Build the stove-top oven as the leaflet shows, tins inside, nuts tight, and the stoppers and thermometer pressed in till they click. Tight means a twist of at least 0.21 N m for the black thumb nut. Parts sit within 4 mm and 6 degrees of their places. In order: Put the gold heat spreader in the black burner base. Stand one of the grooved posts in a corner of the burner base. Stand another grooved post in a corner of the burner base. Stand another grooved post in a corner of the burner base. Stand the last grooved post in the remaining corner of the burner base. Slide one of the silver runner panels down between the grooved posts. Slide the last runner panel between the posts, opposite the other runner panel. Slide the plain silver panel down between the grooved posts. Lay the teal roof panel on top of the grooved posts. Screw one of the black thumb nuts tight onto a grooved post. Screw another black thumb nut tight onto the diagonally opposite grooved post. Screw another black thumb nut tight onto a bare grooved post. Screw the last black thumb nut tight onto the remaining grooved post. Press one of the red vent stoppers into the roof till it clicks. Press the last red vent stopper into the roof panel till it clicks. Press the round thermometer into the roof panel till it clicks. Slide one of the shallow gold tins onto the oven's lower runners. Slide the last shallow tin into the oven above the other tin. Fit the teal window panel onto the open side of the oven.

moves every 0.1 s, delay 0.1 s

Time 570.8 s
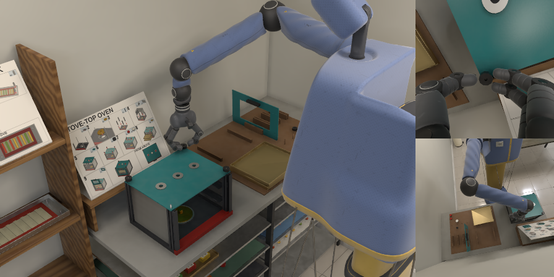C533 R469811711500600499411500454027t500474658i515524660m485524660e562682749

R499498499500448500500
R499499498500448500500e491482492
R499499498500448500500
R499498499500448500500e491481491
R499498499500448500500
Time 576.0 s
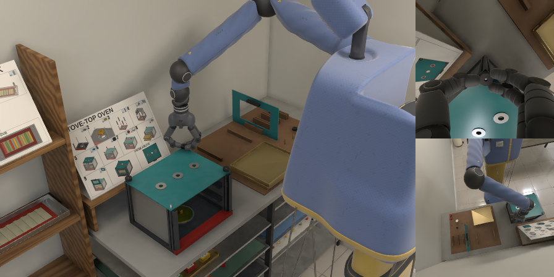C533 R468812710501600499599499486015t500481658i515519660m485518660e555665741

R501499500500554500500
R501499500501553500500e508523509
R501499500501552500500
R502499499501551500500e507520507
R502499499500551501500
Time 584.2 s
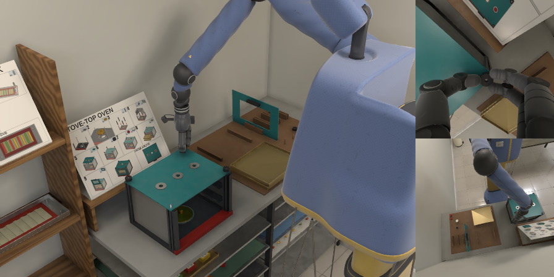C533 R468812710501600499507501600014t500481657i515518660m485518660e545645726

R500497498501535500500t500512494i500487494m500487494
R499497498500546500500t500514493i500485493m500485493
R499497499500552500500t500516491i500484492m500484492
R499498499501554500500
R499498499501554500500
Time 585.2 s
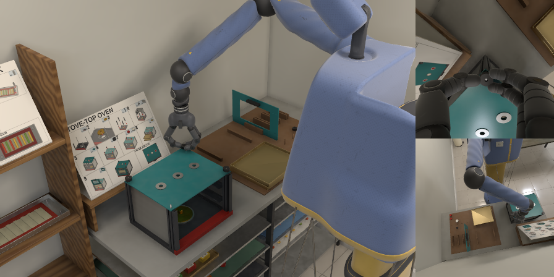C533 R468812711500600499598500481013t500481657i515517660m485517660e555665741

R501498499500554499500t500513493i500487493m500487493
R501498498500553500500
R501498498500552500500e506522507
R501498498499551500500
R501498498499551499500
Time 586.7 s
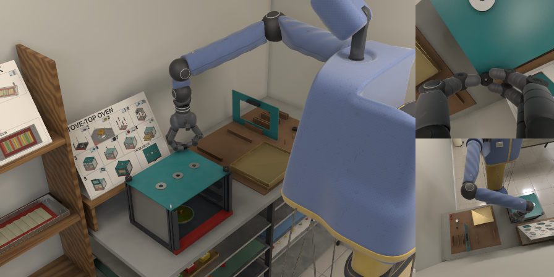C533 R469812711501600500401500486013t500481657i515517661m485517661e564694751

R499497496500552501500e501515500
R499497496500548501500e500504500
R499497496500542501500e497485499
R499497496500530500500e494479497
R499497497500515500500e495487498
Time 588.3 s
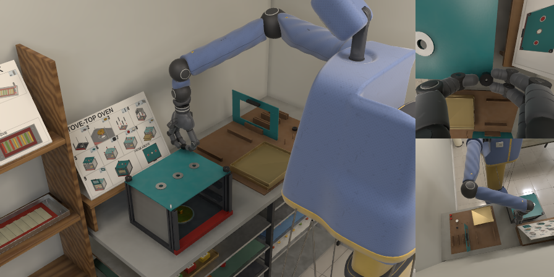C533 R469812710500600499429501570023t500476657i515522661m485522661e563691750

Rm500501500
hold
hold
R500498498m500499500
R500497498500492500500e498487499
R501497499500477500500
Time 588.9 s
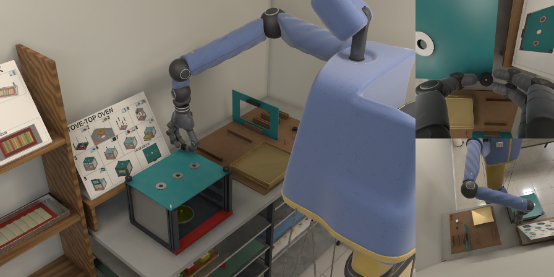C533 R469812710500600499428501570027t500475659i515525660m485525660e563691750

R501496499500463500500e495483496
R501497499500454500500e495484496
R501498500500450500500
R501499500500452500500
R500499500500455500500
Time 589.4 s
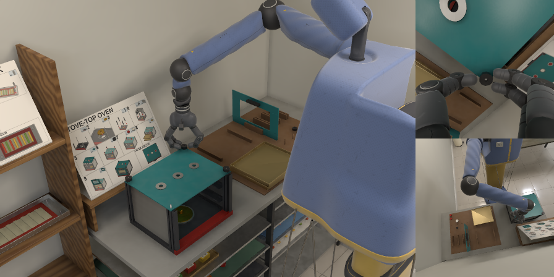C533 R469811710500600499400500503027t500475659i515525660m485524660e561681748

R500498500500454500500
R500498499500451500500
R500499499500449500500
R499499499500449500500e493485493
R499498500500449500500
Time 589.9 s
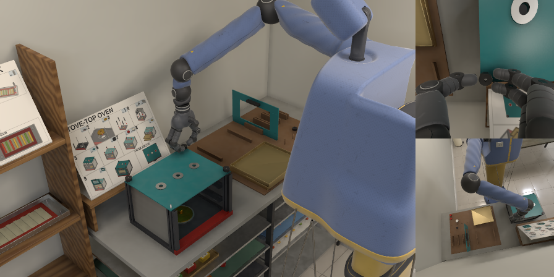C533 R469811711501600499433500425027t500475659i515525660m485524660e559674746

R499498500500448500500e491481490
R499498499500448500500
R499498498500448500500e489482488
R499499498500447500500
R499498498500446500500e489479486
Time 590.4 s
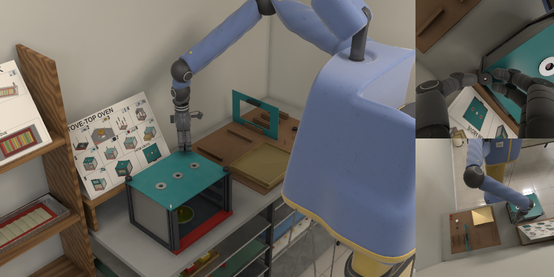C533 R468811711501600499521499402027t500475659i515525660m485524660e555664741

R500499498500446500500
R499498498500446500500e488480484
R500499498500446500500
R499498498500446500500e487480481
R500499497500445500500
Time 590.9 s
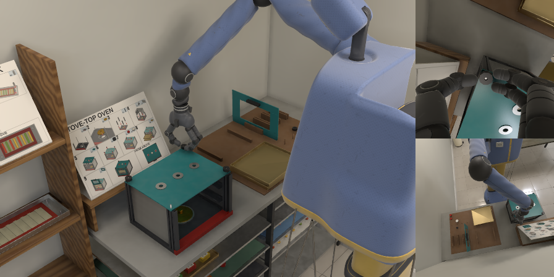C533 R468811711501600499593499463027t500475659i515525660m485524660e549652733

R500498497500444500500
R501498498500446500500e487483479
R501498498499449500500
R500498497499451500500e491491486
R501499497500451500500e496499496
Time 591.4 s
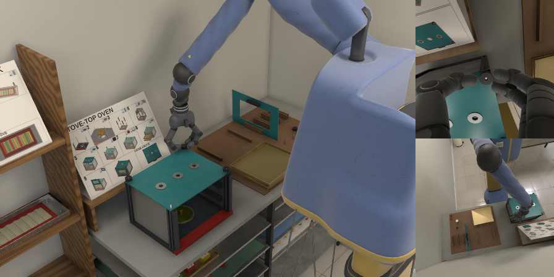C533 R468811710501600500583499556027t500475659i515525660m485524660e543642721

R501499498500450501500e499503501
R502499499500450500500e500504502
R502500499500451500500e500504502
R501500497500454500500e504511510
R501500498500459500500e510519520
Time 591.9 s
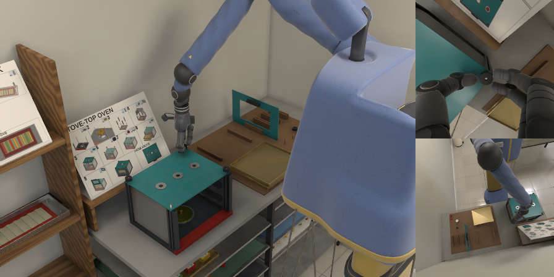C533 R468811710501600500508500600027t500475659i515525660m485524660e542640720

R501500499500472500500e509520519
R501500499500487500500
hold
hold
hold
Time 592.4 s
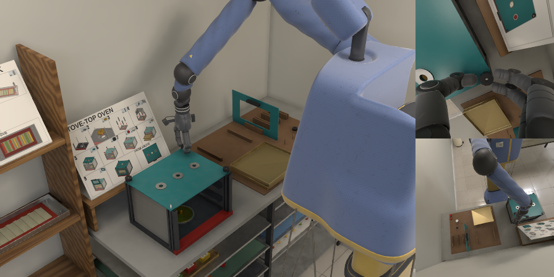C533 R469812710500600500475500597027t500475659i515525660m485524660e545645726

R500499499
Rt500505500i500495500m500495500
Re502509506
Ri500495500m500495500
Rt500503500i500494500m500494500
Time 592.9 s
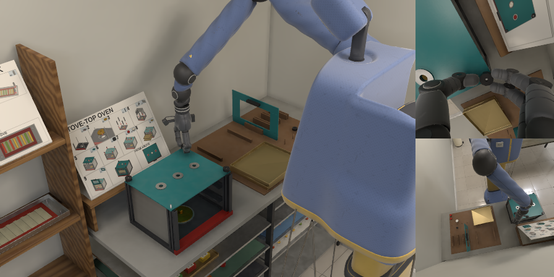C533 R469812710500600500475500597019t500479659i515521660m485521660e546646727

Rt500498500i500500499e499506502
Rt500503498i500496498m500496498
Rt500510493i500490494m500491494
Rt500517489i500485492m500486491
R500498497500505500500t500516490i500484492m500486491
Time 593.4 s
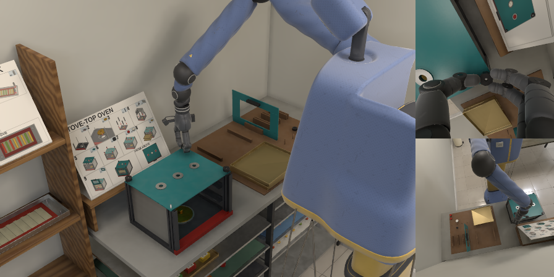C533 R469812710500600500475500597016t500480657i515519660m485518660e547647728

R499498497500518500500t500517491i500483492m500484492
R499498497500532500500
R499498498500544500500m500484491
R498499498500552500500i500482491
R498499498500555500500
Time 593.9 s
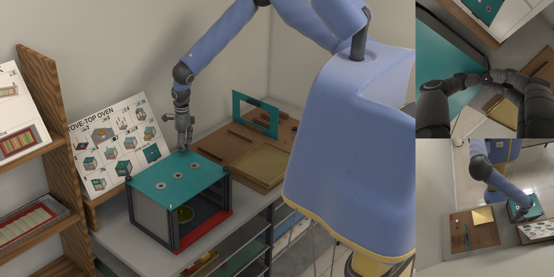C533 R468812710501600500525500597015t500481658i515519661m485518661e549652732

R498499499500555500500e507526514
R498499499500554500500
R499499499500555500500
R499499499500555500500
R499499500500555500500e508523511
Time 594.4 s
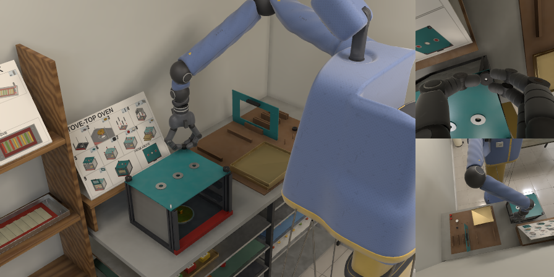C533 R468812710501600500594499533015t500481658i515519661m485518661e554664740

R500499500500554500500
R500498500500554500500
R500498500500553500500
R501498499501553500500e506521507
R501498499501552500500
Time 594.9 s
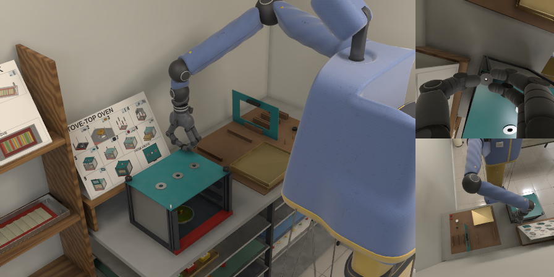C533 R468812711501600499580498440015t500481658i515519661m485518661e558675745

R501498499500552500500
R501498499500552501500e507520506
R502498499500552501500
R502498498500551500500t500516491i500483491
R502498498500551500500
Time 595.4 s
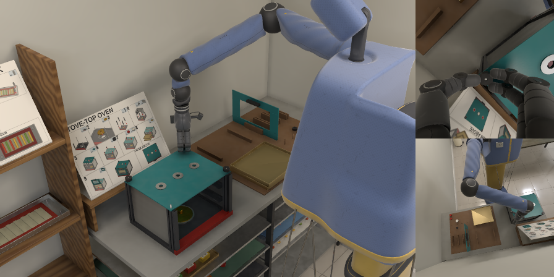C533 R468812711500600499499499400015t500481658i515519661m485518661e562685749

R501498497501552500500e503518502
R501498497501552500500
R501498497500552500500t500515491i500484491e501515501
R501498497500551500500
R501498497500550500500t500515492i500485491
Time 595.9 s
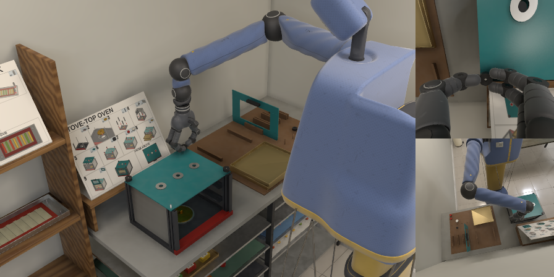C533 R469812711500600499419499441015t500481658i515518661m485518661e565694751

R500498497500548500500t500514492i500486491m500484490e500508500
R500498497500544500500e494486498
R500498498501533500500e493478497
R500498499501517500500
R500498499500506500500t500516492m500482489
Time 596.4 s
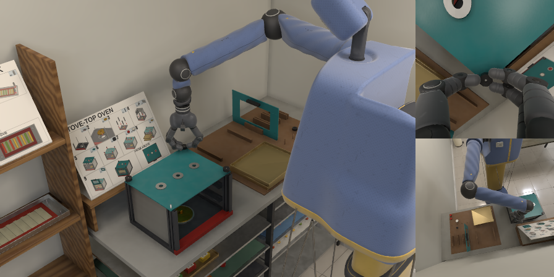C533 R469812710500600500400500508015t500480658i515516661m485520661e564692750

hold
hold
R500498499500522500500i500487491m500480488
R499498498500539500500e499510500
R500498499501532500500
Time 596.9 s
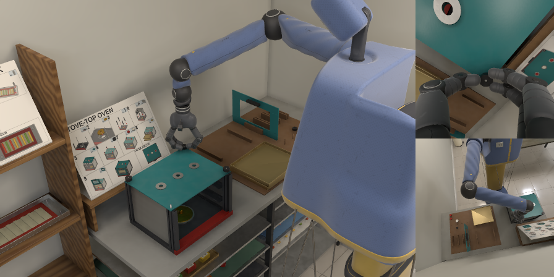C533 R469812710500600499404500527014t500481658i515514660m485521661e564693750

Ri500492494
Ri500496498m500480488
hold
Rt500511494i500498500m500485492
Rt500504498i500499500m500494498
R501500501500501500500t500499500i500501500m500501500
Rt500497500i500502500m500502500
Rt500496500i500504500m500503500
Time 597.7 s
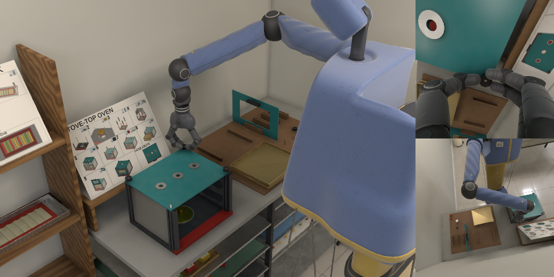C533 R469811709500600499411500545014t500480659i515511657m485522662e564694750

Rt500495500i500506500m500504499
Rt500490500i500518502m500510498
R501499501t500492500i500522504m500507499
R501499500i500522504m500503499
Ri500508502
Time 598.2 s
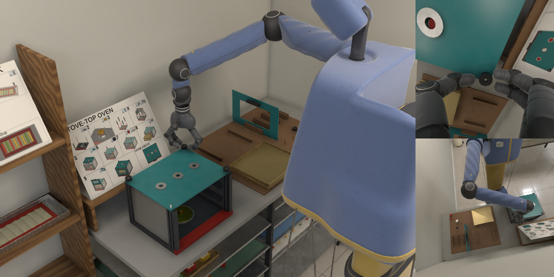C533 R469812710500600500411500546037t500470659i515528659m485531660e564694750

Ri500499501
hold
Ri500496500
hold
R500497499
R500487499e499487500
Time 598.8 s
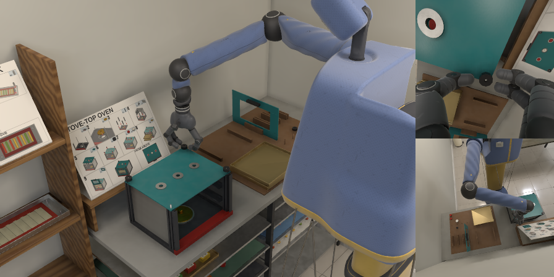C533 R469812710500600500411500546039t500468659i515530660m485530660e564694750

R502475500e502471501
R510462506500497500500e512465506
R522458515500494500500e525465512
R536471529500490500500e535462515
R548491538500486499500e545474519
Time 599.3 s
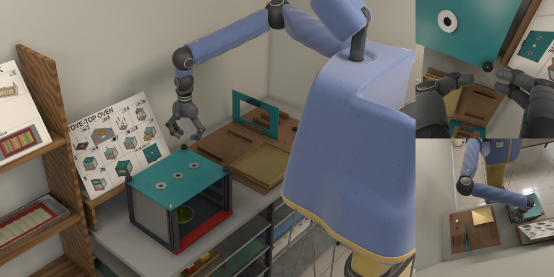C533 R473798713499600500409499542039t500469659i515530660m485530660e570680753

R552500544499484499500e552486521
R553503544499484499500
R553504543500484499500
R552503541500484499500e555499516
R552503542500484499500e554497513
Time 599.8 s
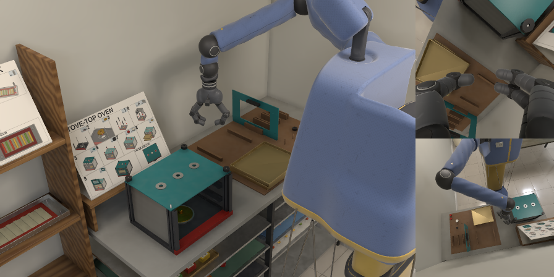C533 R499797736500600499401500515039t500469659i515529660m485530660e597672764

R552502542500484500500e556499511
R553503543500485500500e556501509
R554504543501485499500e555505507
R552503543501484499500e554509505
R552503543500484499500e551507502
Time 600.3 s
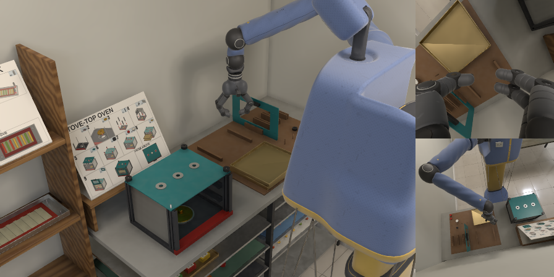C533 R526800759500600499401499487039t500469659i515529660m485530660e626671769

R552503543500485499500e549504500
R552503542501485500500e547503498
R553503542501484500500e543504497
R553503542501484500500e542503495
R552502543501484499500e539503494
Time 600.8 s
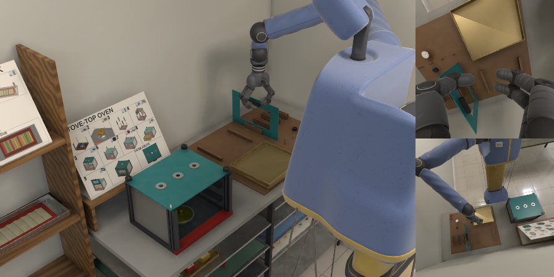C533 R553802783500600499409499459039t500469659i515529660m485530660e653673769

R552504542500484499500e535505494
R552504543500485499500
R552508543501485499500e530517495
R550515541501485500500
R549522539501485500500
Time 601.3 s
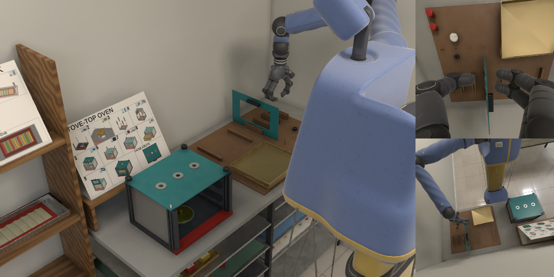C533 R581805806500600498424499435039t500469659i515529660m485530660e672676766

R543533535501487499500
R537543530501489499500e498517502
R528554523501491500500e491521504
R521559516502493500500e485525505
R513559508e481526507
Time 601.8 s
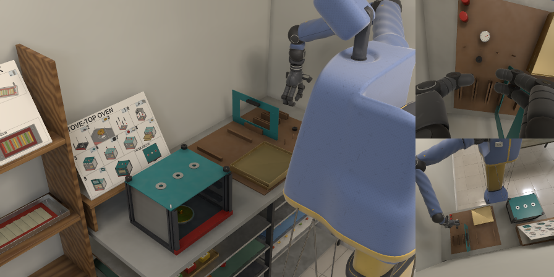C533 R602825825500600497440498420039t500469659i515529660m485530660e676685766

R506552503502498500500e480527506
R502542499e486529503
R499529498501500501500e491525501
R498514497e495519501
R498503498e497510500
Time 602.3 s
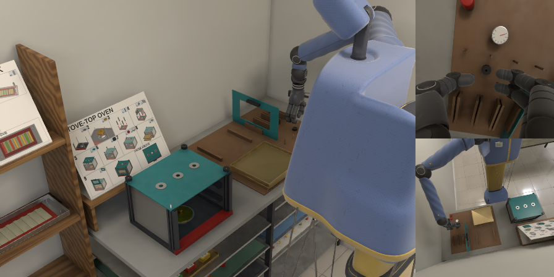C533 R606850828501600498444499417039t500469659i515529660m485530660e670697768

hold
hold
hold
hold
hold
R500498498
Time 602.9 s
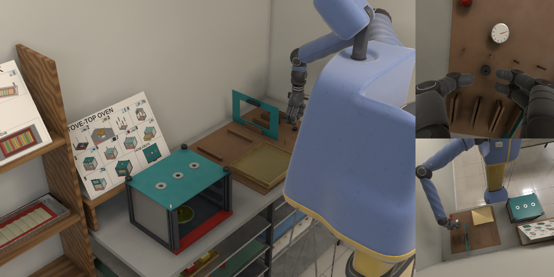C533 R605852828500600499444499417039t500469659i515529660m485530660e670699767

hold
R500497498
hold
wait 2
R499508499e486506503
R499518499
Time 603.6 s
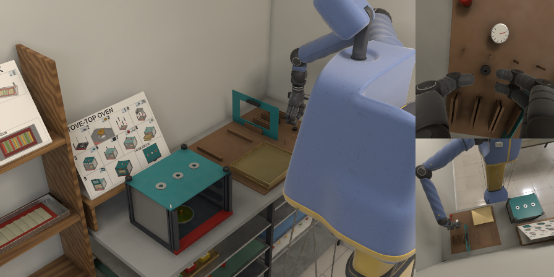C533 R605852828500600499444499417039t500469659i515529660m485530660e670699767

R500523499
R501522498
R500515499
R500510499501500500500
R501504498
